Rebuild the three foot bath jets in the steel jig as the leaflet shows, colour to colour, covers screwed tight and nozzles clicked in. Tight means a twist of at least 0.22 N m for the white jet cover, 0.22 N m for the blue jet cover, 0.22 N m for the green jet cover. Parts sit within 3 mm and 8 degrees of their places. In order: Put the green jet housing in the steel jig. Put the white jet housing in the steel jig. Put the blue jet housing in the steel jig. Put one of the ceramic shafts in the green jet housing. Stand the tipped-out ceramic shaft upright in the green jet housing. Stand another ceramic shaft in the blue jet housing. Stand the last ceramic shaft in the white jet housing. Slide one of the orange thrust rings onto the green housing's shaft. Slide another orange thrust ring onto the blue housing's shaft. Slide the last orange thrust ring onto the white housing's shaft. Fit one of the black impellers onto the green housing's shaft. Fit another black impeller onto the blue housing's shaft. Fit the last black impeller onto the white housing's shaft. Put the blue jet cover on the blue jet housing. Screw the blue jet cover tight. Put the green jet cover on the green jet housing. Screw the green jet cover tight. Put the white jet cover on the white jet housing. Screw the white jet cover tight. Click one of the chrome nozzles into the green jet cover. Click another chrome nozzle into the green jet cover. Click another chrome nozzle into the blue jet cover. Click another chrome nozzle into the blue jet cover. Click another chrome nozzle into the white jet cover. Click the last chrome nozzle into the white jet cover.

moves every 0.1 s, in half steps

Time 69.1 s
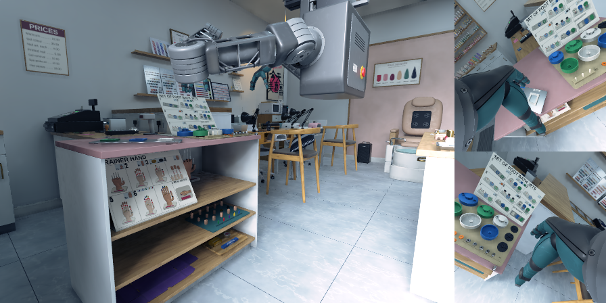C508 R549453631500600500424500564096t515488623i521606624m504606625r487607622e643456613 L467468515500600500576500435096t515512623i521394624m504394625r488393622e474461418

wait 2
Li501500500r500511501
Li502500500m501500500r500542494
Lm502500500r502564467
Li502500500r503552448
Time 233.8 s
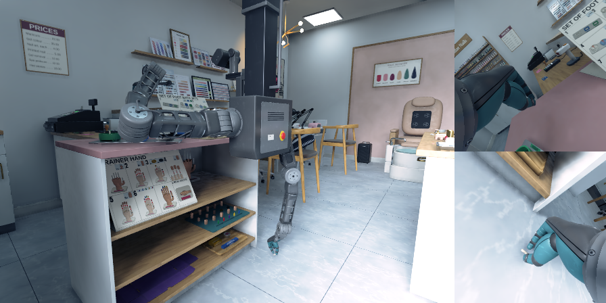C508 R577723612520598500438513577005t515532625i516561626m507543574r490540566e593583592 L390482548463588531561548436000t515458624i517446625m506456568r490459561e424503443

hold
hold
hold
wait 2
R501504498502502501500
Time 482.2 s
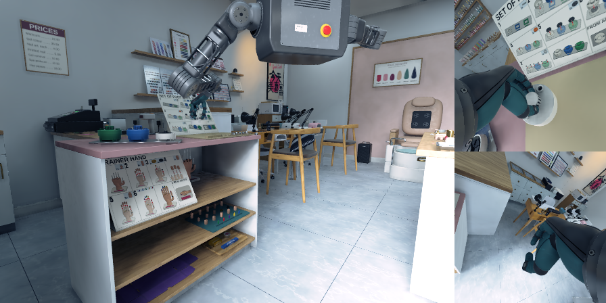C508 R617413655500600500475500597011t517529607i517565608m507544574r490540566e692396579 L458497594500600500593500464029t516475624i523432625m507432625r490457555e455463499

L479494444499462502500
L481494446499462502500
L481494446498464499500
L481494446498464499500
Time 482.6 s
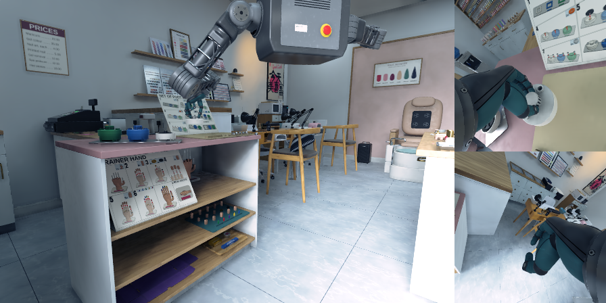C508 R617413655500600500475500597011t517529607i517565608m507544574r490540566e692396579 L453496582500600501600500491029t516475624i523432625m507432625r490457555e456465493

L481494446498464501500e503500478
L483492453500468500500e459462483
L482492457500470500500e410406494
L475490451499466502500e402384498
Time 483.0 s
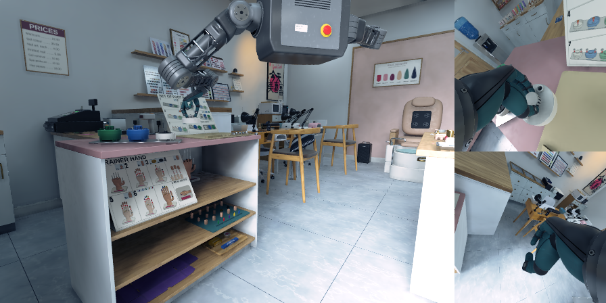C508 R617413655500600500475500597011t517529607i517565608m507544574r490540566e692396579 L449495571500600501599500516029t516475624i523432625m507432625r490457555e448456489

L475490444499464502500e427396493
L480494442498464499500e452418486
L480492442499462498500e468434480
L476492441499462498500e479446473
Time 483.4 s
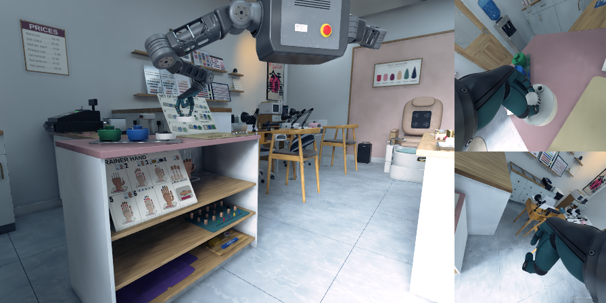C508 R617413655500600500475500597011t517529607i517565608m507544574r490540566e692396579 L444493559500600501590500543029t516475624i523432625m507432625r490457555e436437486

L475492438498464499500
L476492434500464500500
L474492434500464500500e478412475
L478492447500472500500e473380500
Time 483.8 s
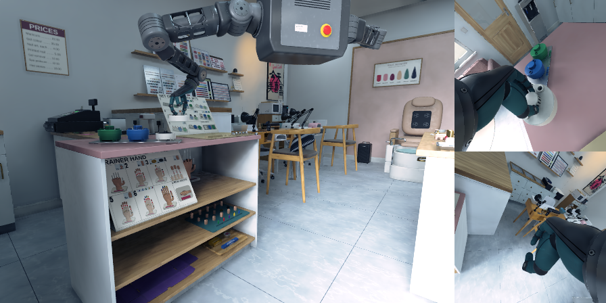C508 R617414655500600500475500597011t517529607i517565608m507544574r490540566e692396579 L439492544500600501575500566029t516475624i523432625m507432625r490457555e432422479

L484494462500480500500e474354536
L486494464498480499500e486352546
L482494457498478499500e500376534
L480496448501478498500e511402518
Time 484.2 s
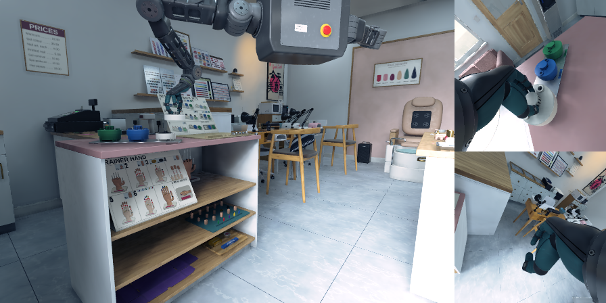C508 R617414655500600500475500597011t517529607i517565608m507544574r490540566e692396579 L435491535500600500564500577029t516475624i523432625m507432625r490457555e429392487

L478498441501476498500e514434489
L476502441500478500500e511476464
L478508441498480499500e508502452
L483516451498486499500e506514460
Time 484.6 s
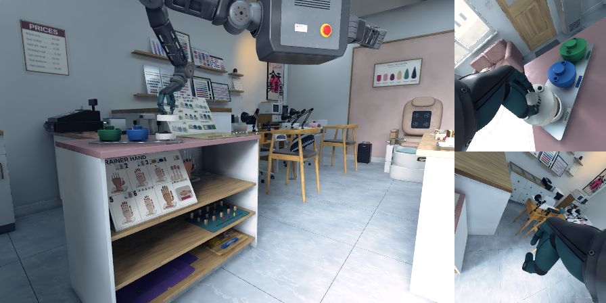C508 R617413655500600500475500597011t517529607i517565608m507544574r490540566e692396579 L431492522500600500550500586029t516475624i523432625m507432625r490457555e431384481

L488524465500492500500e503518470
L493524481e500522487
L498520493e497522495
L499512498498500501500e497520495
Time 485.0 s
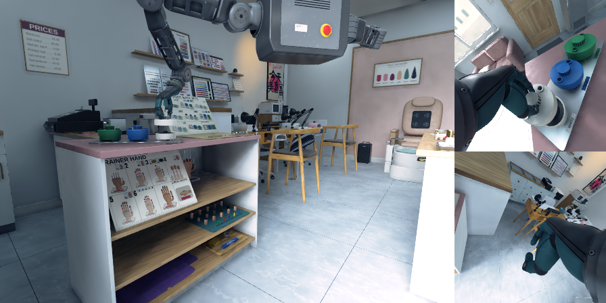C508 R617413655500600500475500597011t517529607i517565608m507544574r490540566e692396579 L429497519500600500549500587029t516476624i523432625m507432625r490457555e431388477

Le499510498
L500500500
hold
hold
L498508508
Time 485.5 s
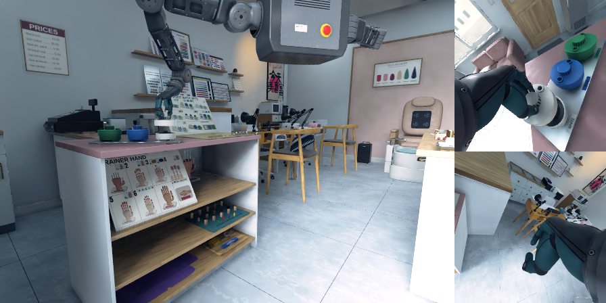C508 R617413655500600500475500597011t517529607i517565608m507544574r490540566e692396579 L429497519500600500548500587029t516476624i523432625m507432625r490457555e431390477

L495518515
L495528515
L496532513
L498528508
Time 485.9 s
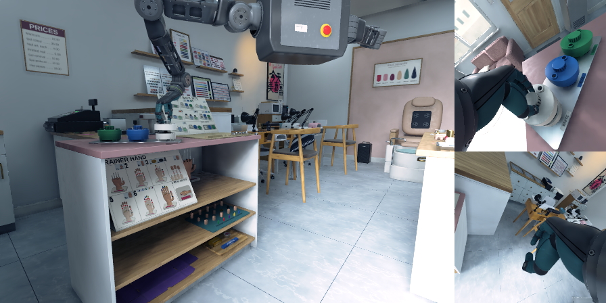C508 R617413655500600500475500597011t517529607i517565608m507544574r490540566e692396579 L428503522500600499548501587029t516476624i523432625m507432625r490457555e430396479

L499520504
L500514500
L500510500
L498508499
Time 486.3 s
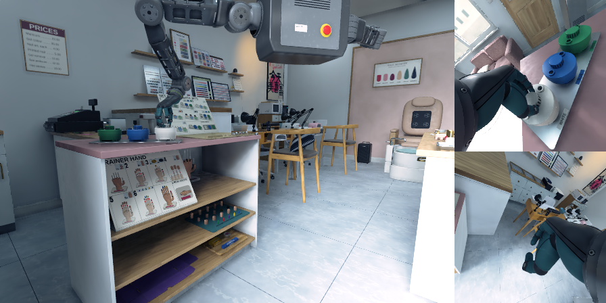C508 R617413655500600500475500597011t517529607i517565608m507544574r490540566e692396579 L428507522500600500549500587029t516476624i523432625m507432625r490457555e430400479

L500508500
hold
hold
hold
hold
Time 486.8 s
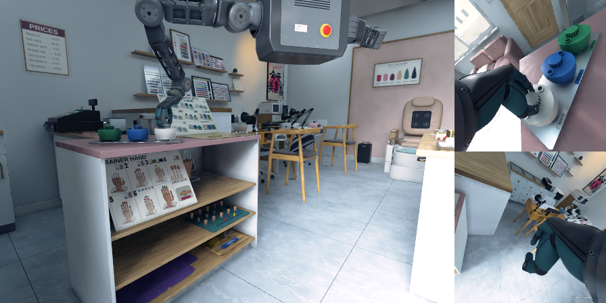C508 R617413655500600500475500597011t517529607i517565608m507544574r490540566e692396579 L428507522500600500549500587029t516475624i523432625m507432625r490457555e430400480

Le500508494
hold
hold
Re502500501 Li498517495m499518492e502510494
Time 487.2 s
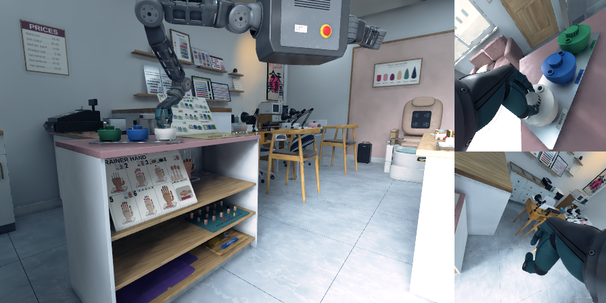C508 R617413655500600500475500597011t517529607i517565608m507544574r490540566e692397579 L428507522500600500549500587029t516475624i524432625m507432625r490457555e430401479

hold
hold
Re502500501 L500502500e502508494
Le502508494
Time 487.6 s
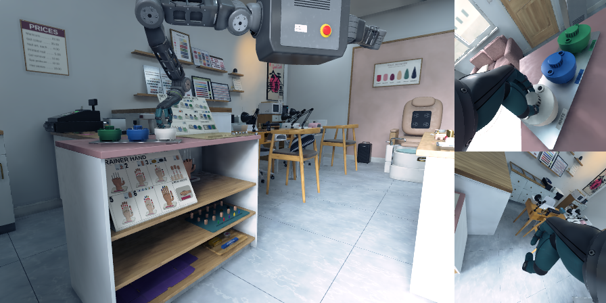C508 R617413655500600500475500597011t517529607i517565608m507544574r490540566e692397579 L428507522500600500548500588029t516475624i524432625m507432625r490457555e430402477

hold
Re502500501 L501502498e502508494
Re502500501 Le502510492
hold
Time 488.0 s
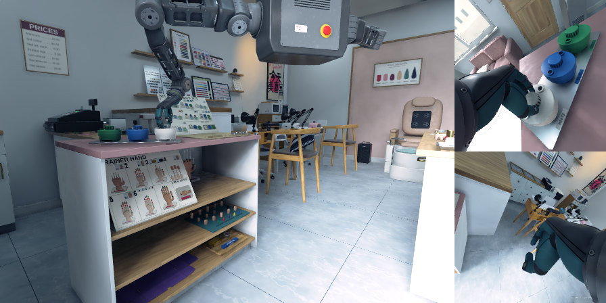C508 R617413655500600500475500597011t517529607i517565608m507544574r490540566e692397579 L428507522500600500548500588029t516475624i524432625m507432625r490457555e430404476

hold
Le502506492
L500502500500504500500
L500500500500516500500
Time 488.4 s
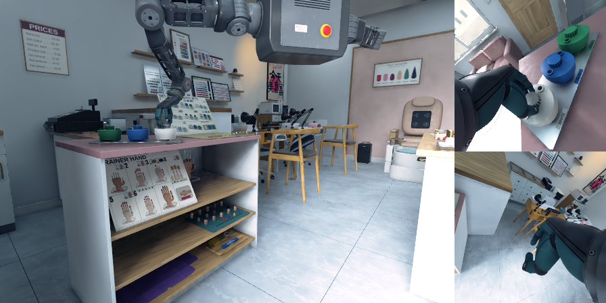C508 R617414655500600500475500597011t517529607i517565608m507544574r490540566e692397579 L428507522500600500551500586029t516475624i524432625m506432625r490457555e431405475

L501500498500532500500
L501502498500550500500
Re499500502 L499502498499568502500e510490467
L499502496499584502500
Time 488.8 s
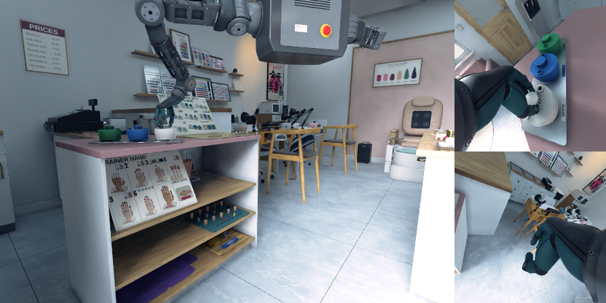C508 R617413655500600500475500597011t517529607i517565608m507544574r490540566e692397579 L428508522500600501582500557029t516476624i524432625m506432625r490457555e432403471

L499502496500594500500
L497502495498600499500
L497502495498602501500e531460445
L497502495499600502500
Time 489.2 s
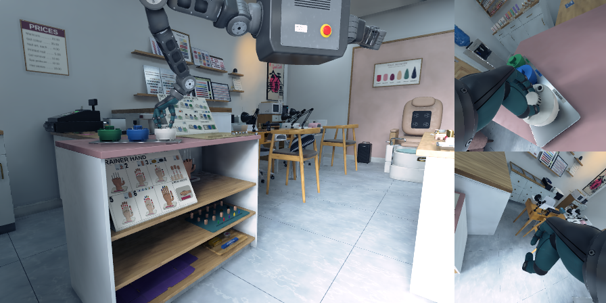C508 R617413655500600500475500597011t517529607i517565608m507544574r490540566e692397579 L428508522500600500599500487029t517476624i524432625m506432625r490457555e437395459

L497502495500600500500
L497502495500602500500
L497502497499602502500
L495502496500600500500
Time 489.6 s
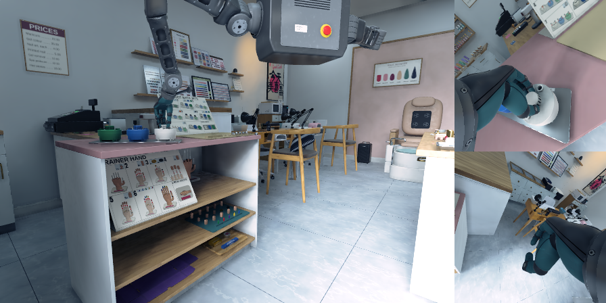C508 R617413655500600500475500597011t517529607i517565608m507544574r490540566e692397579 L428508522500600500562500422029t517476624i524432625m506432625r490457555e443386452

L495502496500600500500t500466487m499517493
L495502494500600500500
L495502494498600499500
L495502494498600499500
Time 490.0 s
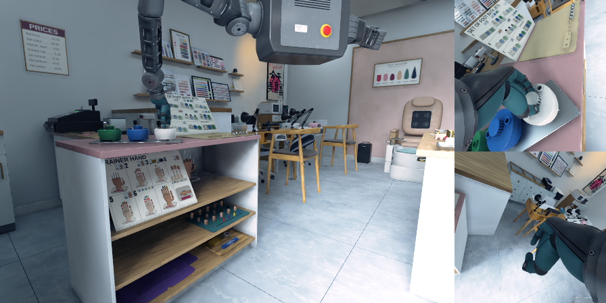C508 R617413655500600500475500597011t517529607i517565608m507544574r490540566e692397579 L428508522500600500492500400029t517475624i524431625m506432625r490457555e447390446

L495502496498596499500
L495502496500584500500
L495502496500568500500
L495502496498550501500
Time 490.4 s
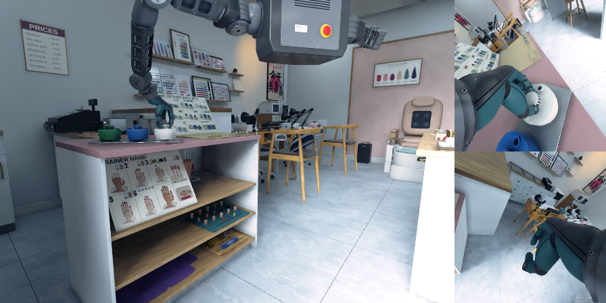C508 R617413655500600500475500597011t517529607i517565608m507544574r490540566e692397579 L428508522500600501438501421029t517475624i524431625m506432625r490457555e443398449

L495502496498534501500
L495502496498518499500
Lt500467487
hold
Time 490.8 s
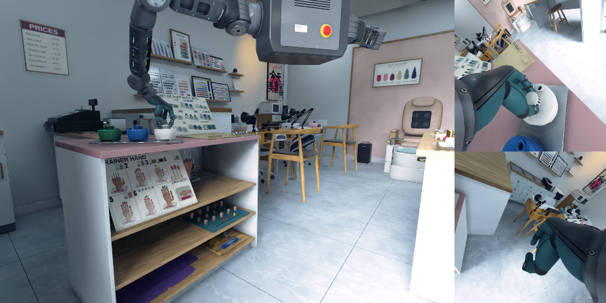C508 R617413655500600500475500597011t517529607i517565608m507544574r490540566e692397579 L428508522501600501429501429029t516475624i524431625m506432625r490457555e441398453

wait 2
Lt500478493i499511497m500512496
Lt500495499i500503499m500503499
Lt500502500i500499500m500499500
L497502497t500504500i500497500m500497500
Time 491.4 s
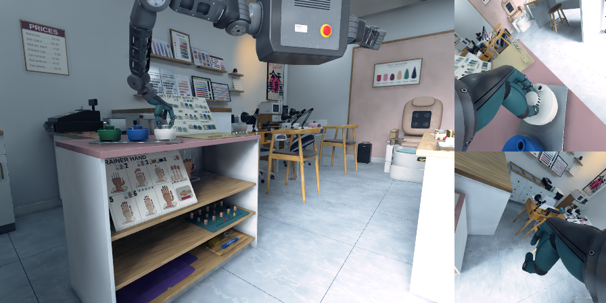C508 R617413655500600500475500597011t517529607i517565608m507544574r490540566e692397579 L428508522501600500429501429032t516476624i524429625m506429625r490457555e441398453

Lt500508500i499494500m500494500r500500501
Lt499510500i499490500m500490500r500501505
Lt500507500i499491500m501491500r500501506
Lt500503500i500496500m501496500r500501506
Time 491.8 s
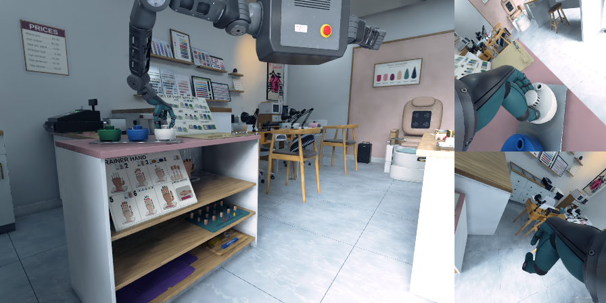C508 R617413655500600500475500597011t517529607i517565608m507544574r490540566e692397579 L428508522500600500429500429052t515486624i523419625m506419625r490458560e441398453

L501498502i500501500m501501500r500501505
L507492506t500499500i500503500r500501504
L508490509500496500500m500502500r500501503
L504492507500482500500
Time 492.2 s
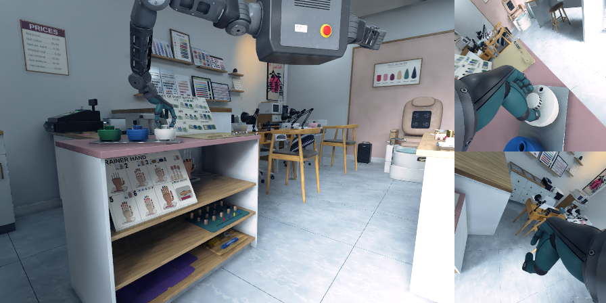C508 R617413655500600500475500597011t517529607i517565608m507544574r490540566e692397579 L429507523500600500432500427049t515485624i523421625m507421625r490460565e441398452

L501494502500468500500e518494474
Re501492498 L500496500500450500500r500500501
L498496499502434501500
L498498499502416501500
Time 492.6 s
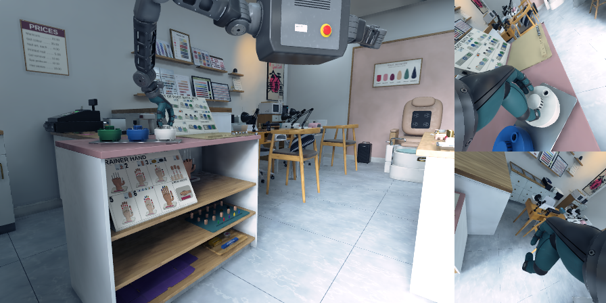C508 R617413655500600500475500597011t517529607i517565608m507544574r490540566e692396579 L428506523500600500468500405048t515485624i523422625m507421625r490460566e445395447

L498500499500406500500
L498500499502402501500
L498500501502400501500
L499500502502400501500
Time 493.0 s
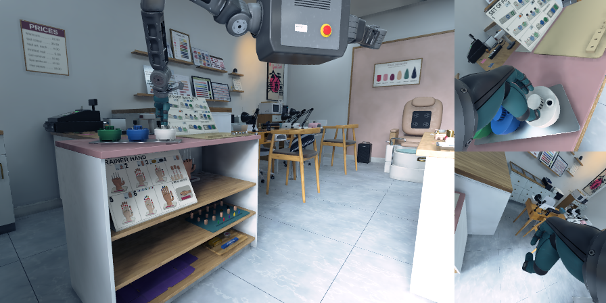C508 R617413655500600500475500597011t517529607i517565608m507544574r490540566e692396579 L428506523501600500542500409048t515485624i523422625m507421625r490460566e445384450

L499500502501400502500
L499500498499400502500e475510534
L501502496498400499500
L501502498500400500500
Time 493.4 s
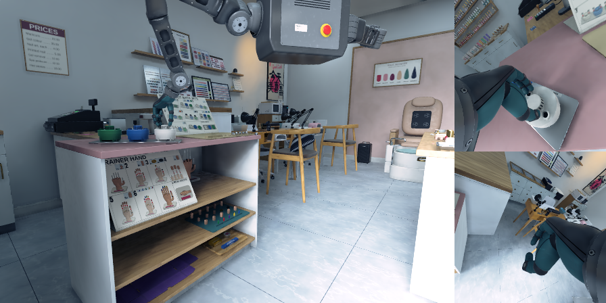C508 R617413655500600500475500597011t517529607i517565608m507544574r490540566e692396579 L428506523501600501593500463048t515485624i523422625m507421625r490460566e440385457

L502502501500400500500
L502500501500400500500
L502500501500400500500
L501502502498400499500
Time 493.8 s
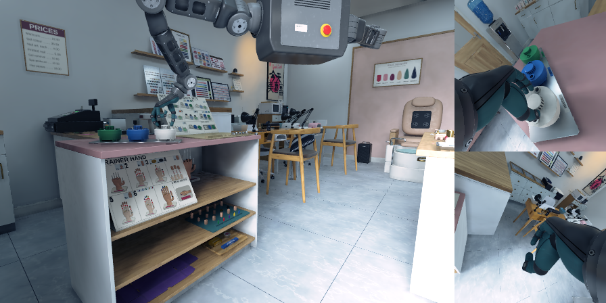C508 R617413655500600500475500597011t517529607i517565608m507544574r490540566e692396579 L428506522500600501593500537048t515485624i523422625m507421625r490460566e434396465

L501504502498404499500
L503504503500418500500
L503504503500432500500
L501506504500448500500
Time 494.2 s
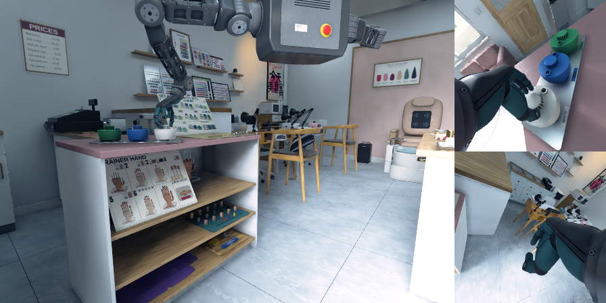C508 R617413655500600500475500597011t517529607i517565608m507544574r490540566e692396579 L428507522500600500557500582048t515485624i523422625m507421625r490460566e431402474

L499506504500466500500
L500504500500484500500
L500502500
hold
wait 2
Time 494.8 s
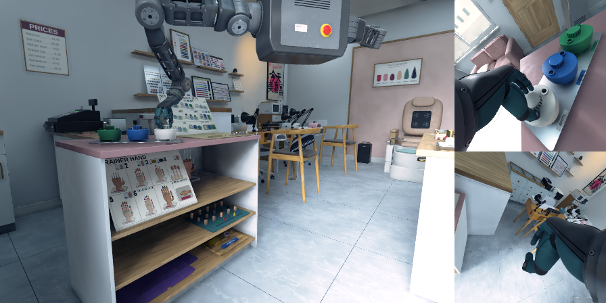C508 R617413655500600500475500597011t517529607i517565608m507544574r490540566e692396579 L428507522499600500547500588048t515485624i523422625m507421625r490460566e430404476

Lt500495500i500505500m500505500
hold
Li500505500m500505500
Lt500496500i500505500m500505500
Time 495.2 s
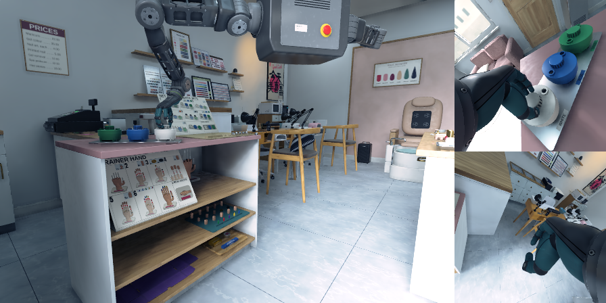C508 R617413655500600500475500597011t517529607i517565608m507544574r490540566e692396579 L428507522499600500547500588039t515480624i523427625m507427625r490460566e430404476

Li500505500m500505500
Lt500496500i500505500m500505500
Lt500501500i500505500m500505500
Li500501500m500505500
Lt500497500i500502500m500501500
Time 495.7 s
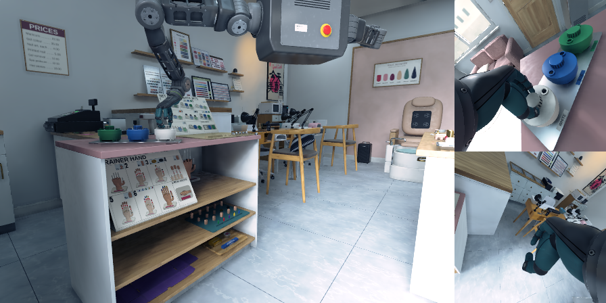C508 R617413655500600500475500597011t517529607i517565608m507544574r490540566e692396579 L428507522499600500547500588033t515481624i524432626m507433626r490460566e430404476

Lt501481496i499507498m499506497r500500498
Lt502471492i499512496m499510495r500500497
hold
L500500500500504500500i498514497m500512496r500500497
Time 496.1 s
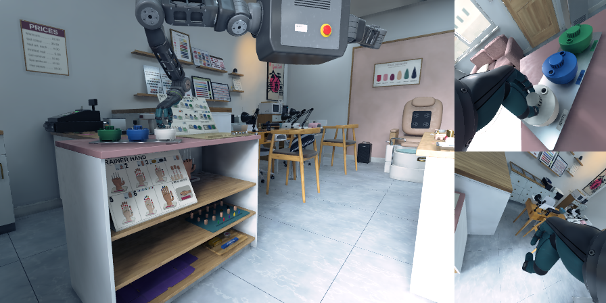C508 R617413655500600500475500597011t517529607i517565608m507544574r490540566e692396579 L428507522499600500548500588029t515477624i524432625m506433625r490460563e430404476

L500504500500516500500i498514497r500500497
L498506499500534500500i498514496
L498506501498552499500t502472491i498515495m500513495r500500497
L498506501498568499500t503469489i498517494m500514494
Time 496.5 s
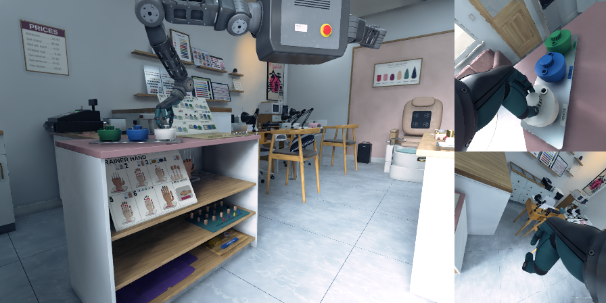C508 R617413655500600500475500597011t517529607i517565608m507544574r490540566e692396579 L428508522500600499571501570029t515477624i524433625m506434625r490460560e431402474

L498506501500584500500t504465487i498518494m500516493r500499497e511480464
L498506501500596500500
L499506504500602500500r500499498
L499506504500604500500r500499498
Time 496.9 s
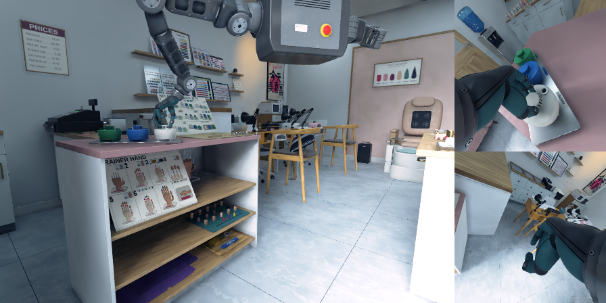C508 R617414655500600500475500597011t517529607i517565608m507544574r490540566e692396579 L428508522500600500600500506029t515477624i525433625m507434625r490458557e434396465

L499506504500604500500
L499506504500604500500
L501504504500604500500e523460471
L501504504500604500500
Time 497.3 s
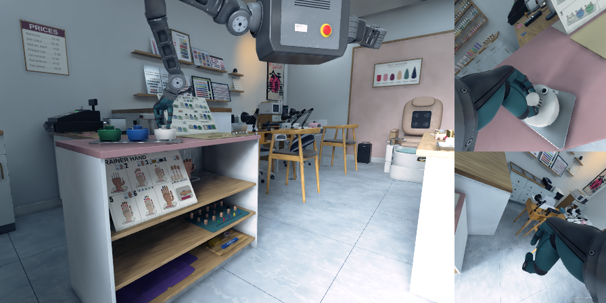C508 R617413655500600500475500597011t517529607i517565608m507544574r490540566e692396579 L428508523500600500576500435029t515477624i525433625m507434625r490458556e439385458

L503504505500602500500
L503504503500600500500
L504504501500592500500
L502506499498582499500e531562440
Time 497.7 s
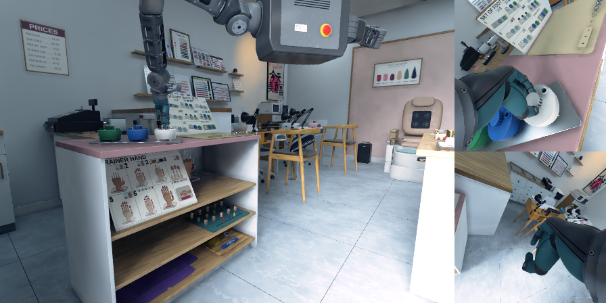C508 R617414655500600500475500597011t517529607i517565608m507544574r490540566e692396579 L428508523500600500515500401029t516477624i525433625m507434625r490458556e445387449

L502506499498568499500e517554465
L504504499500554500500
L504504501501538498500
L504504501501528498500m499514494r500499500
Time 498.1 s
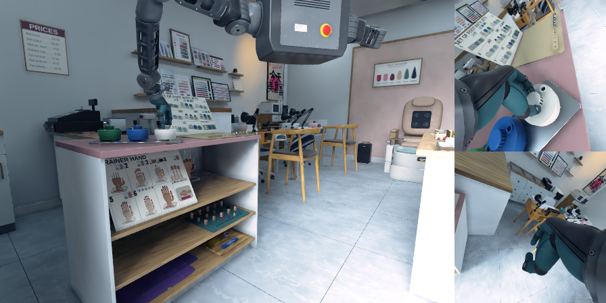C508 R617413655500600500475500597011t517529607i517565608m507544574r490540566e692396579 L428508523500600500480500402028t521477624i524433625m507435624r490458556e447395445

L504504499500526500500
L504504499500524500500t496464487m499513495
L504504499498524499500
L504504499498524499500t494465487i497519494
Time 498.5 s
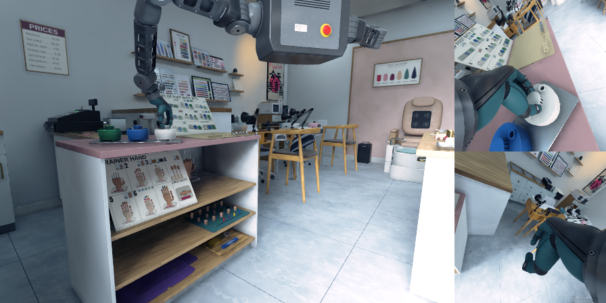C508 R617413655500600500475500597011t517529607i517565608m507544574r490540566e692396579 L428508523500600500464500407028t522477624i524432625m505436625r490457556e446397446

L504504499500526500500
L504504499501524498500t492465487
hold
L502504499498506499500
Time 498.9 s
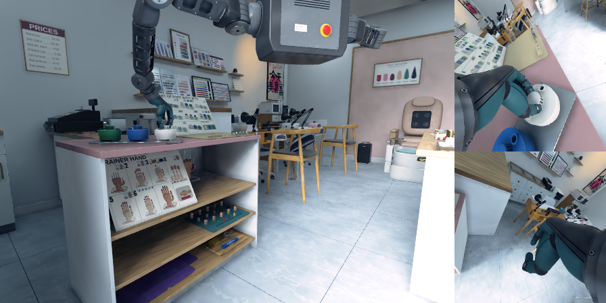C508 R617413655500600500475500597011t517529607i517565608m507544574r490540566e692396579 L428508523500600500453500412028t522476624i523432625m505436625r490457556e445399447

Lt490465487
hold
hold
L504502499500492500500t496477494i499513497m501508497e507504492
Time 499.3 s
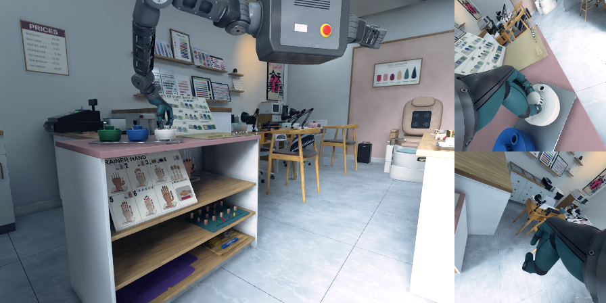C508 R617413655500600500475500597011t517529607i517565608m507544574r490540566e692396579 L428508523500600500454500411028t522477624i523432625m505436625r490457556e445399447

L507500498500480500500t498494499i500503499m500502499
L505500497500478500500t501501500i500498500m500499500
L502500499500482500500t501503500i500496500m500497500
L502488501500488500500t501506500i500494500m500492500r500500501
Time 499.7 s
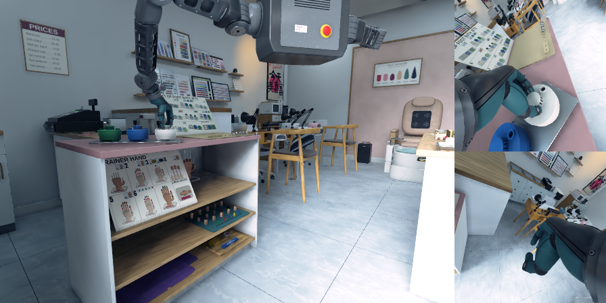C508 R617413655500600500475500597011t517529607i517565608m507544574r490540566e692396579 L429507523500600500468500405034t522480624i523429625m505433625r490457556e447397445

L502476501t497511500i500487500m500484500r500502505
L498466501500500500500t495508500i500491500m501486500r500501505
L498460501t495504500i500495500m501492500r500501505
L498464499m501499500r500501505
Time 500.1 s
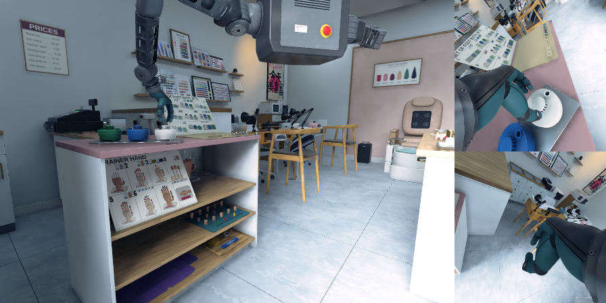C508 R617413655500600500475500597011t517529607i517565608m507544574r490540566e692396579 L428500523500600500469500405054t517488625i523419626m506419625r490458562e449393443

L500474500t498499500i501501500
L499486502r500501503
hold
L500500500r500500501
Lr500500501
hold
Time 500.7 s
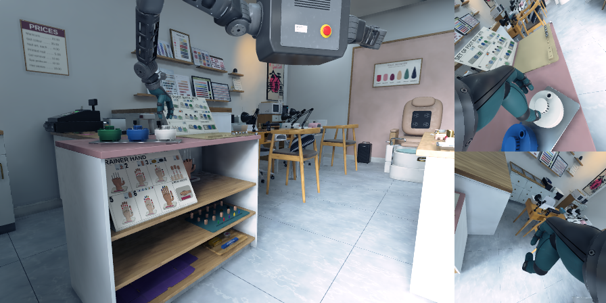C508 R617413655500600500475500597011t517529607i517565608m507544574r490540566e692396579 L428497523500600500469500405053t516487625i524420626m506420625r490460566e450391442

Lt500502501i499496501m500505498
Lt499510501i496488501m499518489
Lt500519500i495481500m499531471
Lt500521498i494482498m500531458
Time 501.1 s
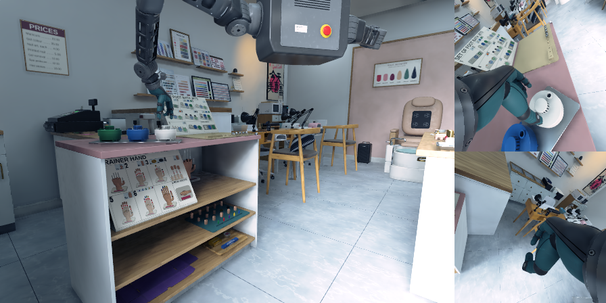C508 R617413655500600500475500597011t517529607i517565608m507544574r490540566e692396579 L428497523500600500469500405061t515501626i520404626m505445605r490460566e450391442

Lt500516497i494486497m501516464
Lt500508498i496493498m501506478
hold
Lm500501496
